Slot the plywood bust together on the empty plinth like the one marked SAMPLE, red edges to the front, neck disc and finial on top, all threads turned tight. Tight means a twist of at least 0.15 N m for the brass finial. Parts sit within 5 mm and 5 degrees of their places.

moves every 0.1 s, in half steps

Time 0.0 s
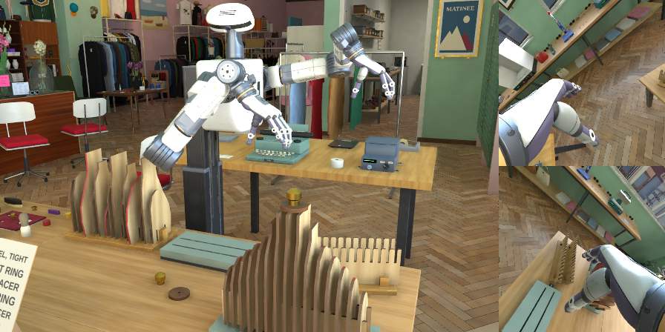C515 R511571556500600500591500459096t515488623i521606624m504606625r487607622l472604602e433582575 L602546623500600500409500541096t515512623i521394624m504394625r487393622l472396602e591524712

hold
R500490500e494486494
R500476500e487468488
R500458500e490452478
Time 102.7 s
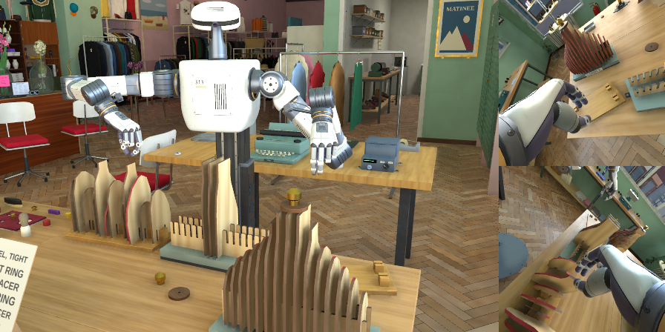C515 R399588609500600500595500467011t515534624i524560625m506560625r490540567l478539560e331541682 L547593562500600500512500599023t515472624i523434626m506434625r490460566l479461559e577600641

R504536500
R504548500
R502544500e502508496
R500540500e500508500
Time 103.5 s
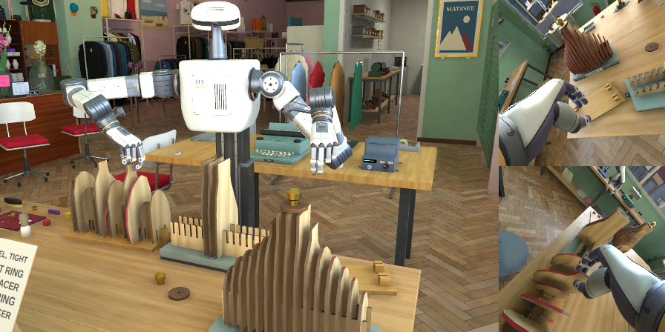C515 R399601609500600500595500467017t515531624i524563625m506563625r490540567l478539560e331544681 L547593562500600500512500599023t515472624i523434626m506434625r490460566l479461559e577600641

hold
hold
Rt500504500i498495498m499495498
hold
Rt500505500m499495498
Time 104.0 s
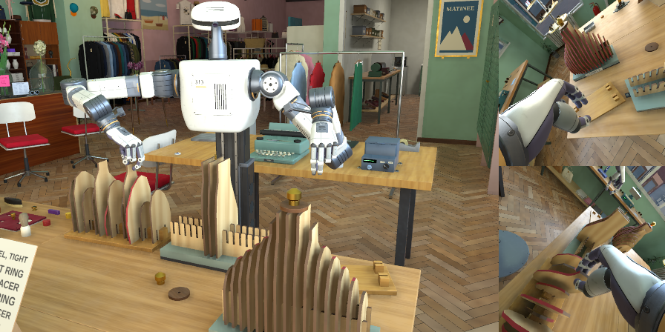C515 R399601609500600500595500467010t515534624i522559623m506558623r490540567l478539560e331545681 L547593562500600500512500599023t515472624i523434626m506434625r490460566l479461559e577600641

Rt500506500i499497500m499495498
Rt501506500i500497500m499495498
Rt501507499i500497500m499495498
Rt501510497i500496498m500495497
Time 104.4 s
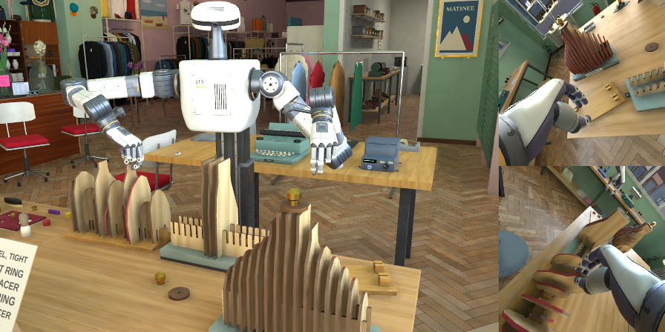C515 R399601609500600500595500467003t516538624i522556624m504555622r490540567l478539560e331544681 L547593562500600500512500599023t515472624i523434626m506434625r490460566l479461559e577600641

Rt501511496i499495498m500495497
hold
hold
R500496500i500495498
R500492500
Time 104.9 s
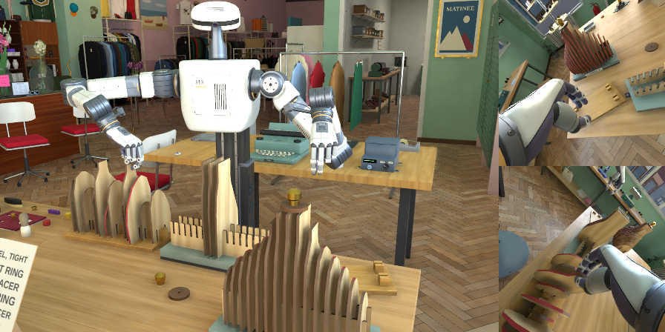C515 R399601609500600500595500467002t516539624i521556623m504555622r490540567l478539560e331544681 L547593562500600500512500599023t515472624i523434626m506434625r490460566l479461559e577600641

R500482500
R500472500
R500460500
R502448502
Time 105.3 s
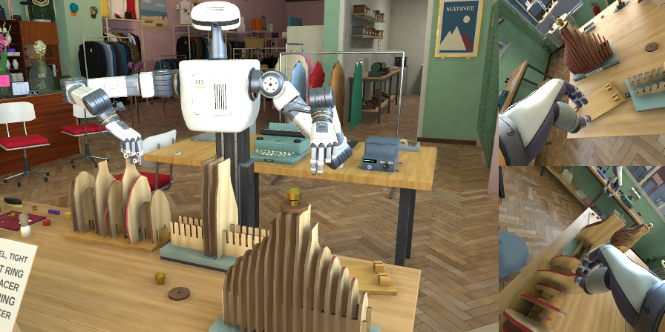C515 R399595609500600500595500467002t516539624i521556623m504555622r490540567l478539560e331543682 L547593562500600500512500599023t515472624i523434626m506434625r490460566l479461559e577600641

R502432502
R502424504e498472500
R502416506e500470502
R502414506e500472500
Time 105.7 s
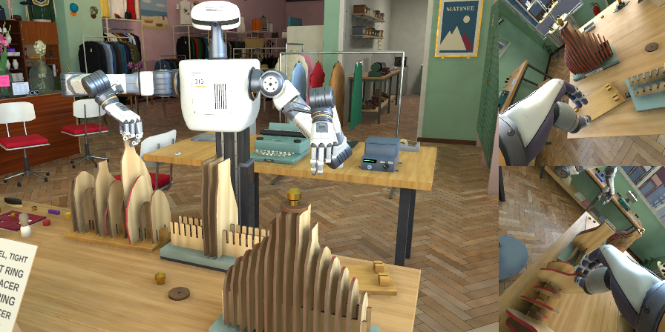C515 R400579610500600500595500467002t516539624i521556623m504555621r490540567l478539560e331538682 L547593562500600500512500599023t515472624i523434626m506434625r490460566l479461559e576599641

R502408506e500472500
R502404506e502468496
R504404508e504468492
R506406510e504468492
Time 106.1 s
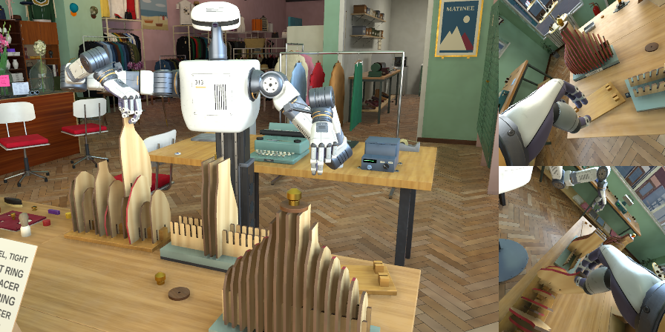C515 R400560611500600500595500467002t516539624i521556623m504555621r490540567l478539560e331532681 L547593562500600500512500599023t515472624i523434626m506434625r490460566l479461559e577600641

R508410510
R510414508
R516424508
R526436505
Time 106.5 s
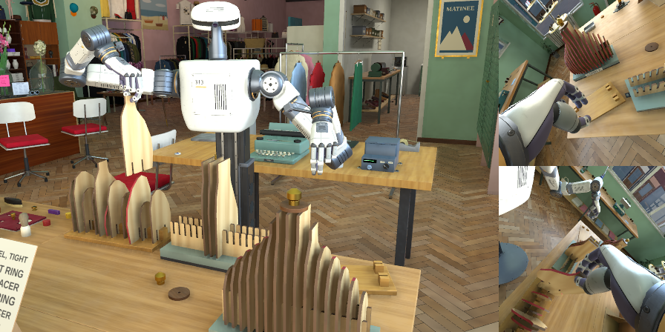C515 R403544613500600500595500467002t516539624i521556623m504555621r490540567l478539560e333526678 L547593562500600500512500599023t515472624i523434626m506434625r490460566l479461559e577600641

R540452507
R554468504
R568486504e517474465
R580498502e519474461
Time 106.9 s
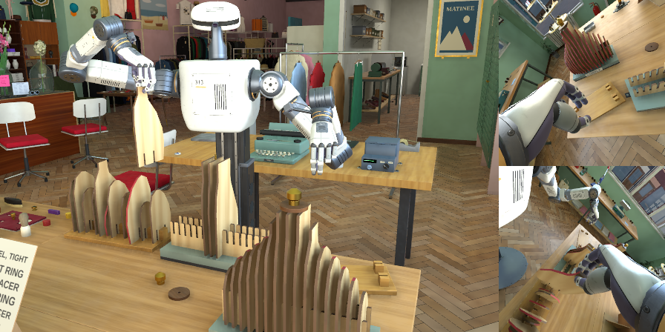C515 R414538614499600500595501467002t516539624i521556623m504555621r490540567l478539560e336521672 L547593562500600500512500599023t515472624i523434626m506434625r490460566l479461559e577600641

R592508501e525474451
R598514499e532476441
R606518495e540472435
R606520489e548472431
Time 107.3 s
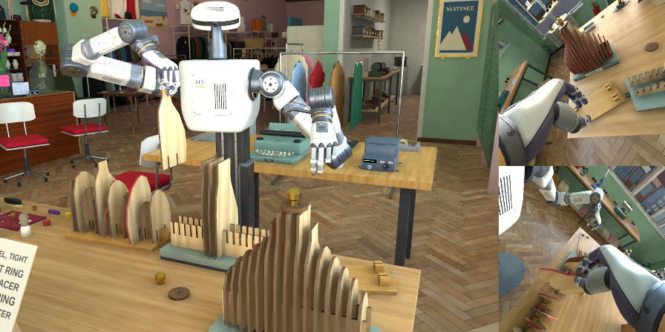C515 R435541613499600500595501467002t516539624i521556623m504555621r490540567l478539560e342516660 L547593562500600500512500599023t515472624i523434626m506434625r490460566l479461559e576600641

R608516485502502498500e558470426
R607514481e566472426
R607512475e576472426
R605510469500500500500e580474430
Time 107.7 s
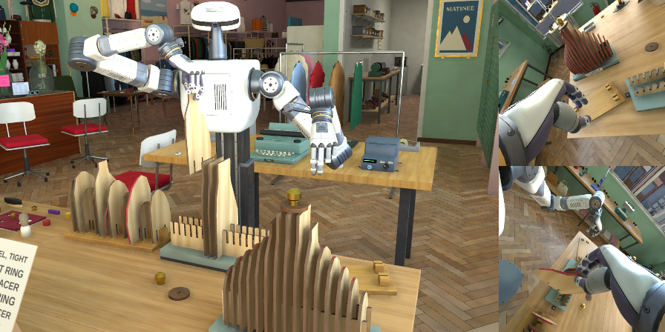C515 R456544609499600502594501467002t516539624i521556623m504555621r490540567l478539560e355510645 L547593562500600500512500599023t515472624i523434626m506434625r490460566l479461559e577600641

R603506463e586476433
R601506459500502500500e590480439
R599504455500502500500e592486443
R599502451e595490449
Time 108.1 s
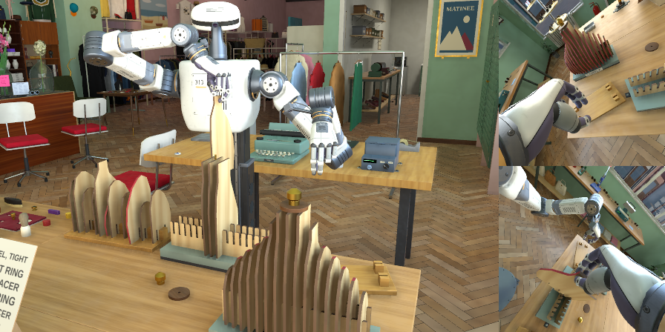C515 R477545601499600502594502466002t516539624i521556623m504555621r490540567l478539560e374505632 L547593562500600500512500599023t515472624i523434626m506434625r490460566l479461559e577600641

R595502449502502500500e597494455
R589504449e593500461
R577504450e585506468
R565508450500500500500e575510474
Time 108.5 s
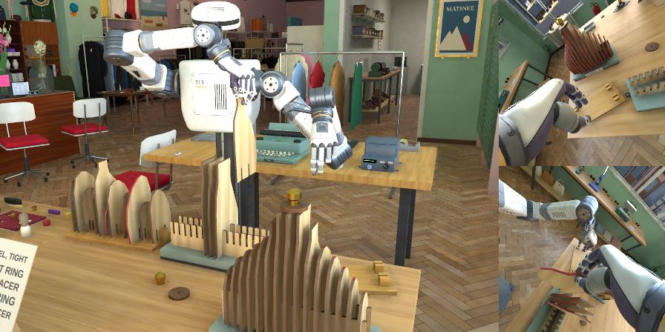C515 R494546591498600504594503466001t516539624i521556623m504555621r490540567l478539560e393505624 L547593562500600500512500599023t515472624i523434626m506434625r490460566l479461559e577600641

R545516451
R529524451500502500500
R509532450
R493536452500500502500
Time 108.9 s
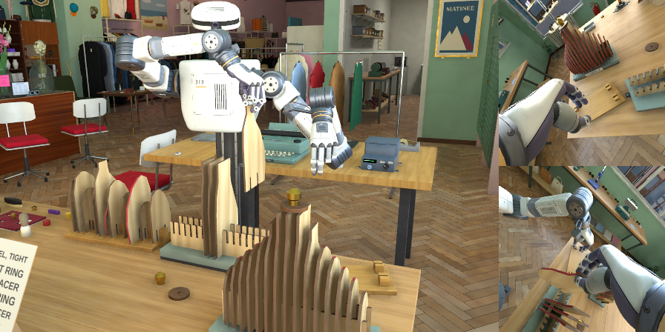C515 R499552581498600505594504465001t516539624i521556623m504555621r490540567l478539560e403509620 L547593562500600500512500599023t515472624i523434626m506434625r490460566l479461559e577600641

R479540453
R473542455
R469546457
R467546457e492526492
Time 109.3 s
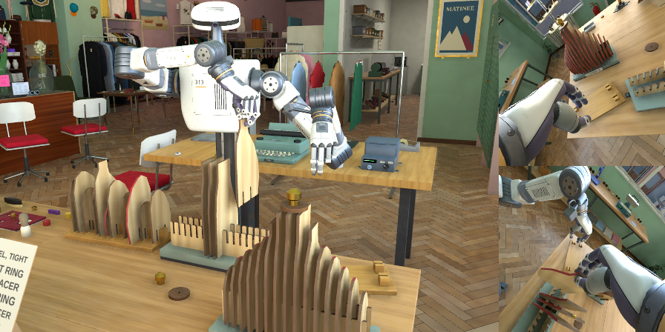C515 R494561572497600505594505465001t516539624i521556623m504555621r490540567l478539560e402517617 L547593562500600500512500599023t515472624i523434626m506434625r490460566l479461559e577600641

R469544457500500502500
R471540459
R473540463500500502500
R475534467
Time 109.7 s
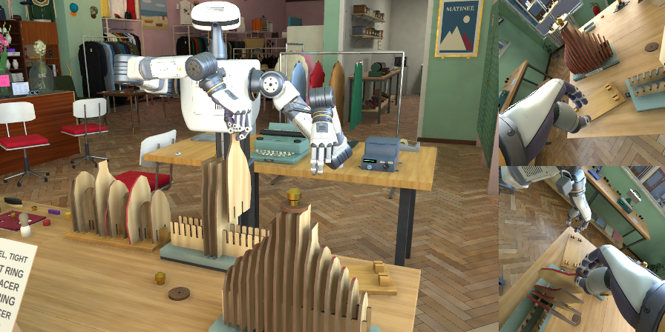C515 R488569564496600505594506465001t516539624i521556623m504555621r490540567l478539560e401523616 L547593562500600500512500599023t515472624i523434626m506434625r490460566l479461559e576600641

R481524475
R487518482
R492510490
R496506494
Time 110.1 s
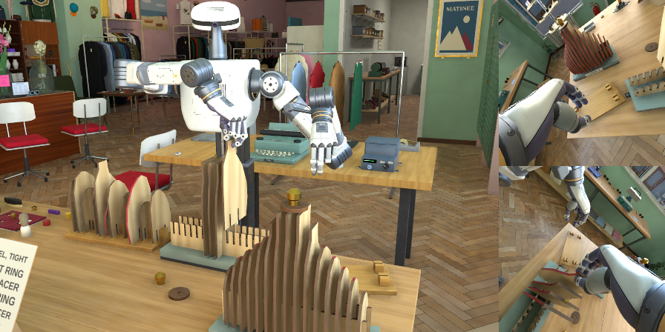C515 R485572560496600505594506465001t516539624i521556623m504555621r490540567l478539560e401526616 L547593562500600500512500599023t515472624i523434626m506434625r490460566l479461559e576600641

R498502498
R500500500500500502500
hold
hold
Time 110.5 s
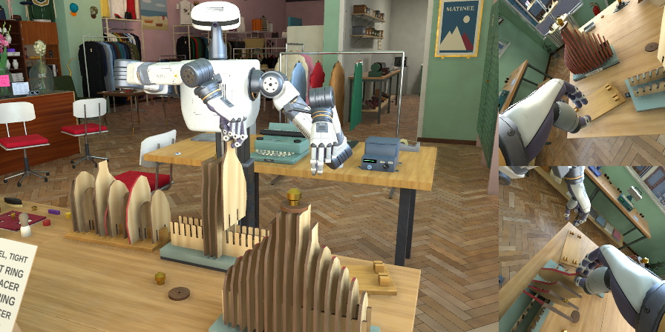C515 R485573560495600505594507465001t516539624i521556623m504555621r490540567l478539560e401526616 L547593562500600500512500599023t515472624i523434626m506434625r490460566l479461559e576600641

hold
hold
hold
hold
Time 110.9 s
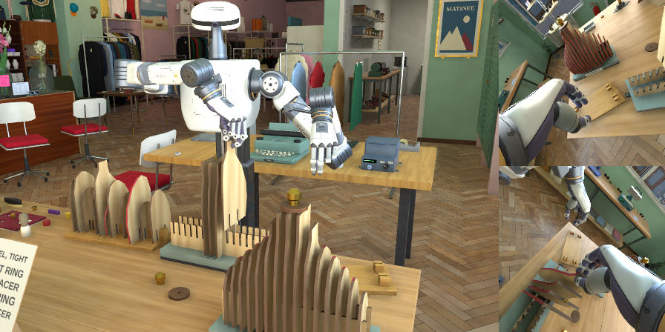C515 R485573560495600505594507465001t516539624i521556623m504555621r490540567l478539560e401526616 L547593562500600500512500599023t515472624i523434626m506434625r490460566l479461559e577600641

R500500500
hold
R500502500502498502500
R500504502504498504500
